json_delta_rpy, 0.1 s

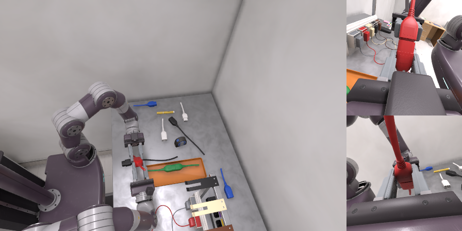R 327 62 1070, -5 99 9, 99 6 -13, 34. L 318 110 1028, 5 -100 -9, -99 -6 13, 34. Base. Camera 364 -268 1905, 16 56 -82, 98 -19 6

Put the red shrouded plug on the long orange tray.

{"right": {"position": {"x": -0.2, "y": 1.2, "z": -0.5}, "grip": 0.00}, "left": {"grip": 0.00}}
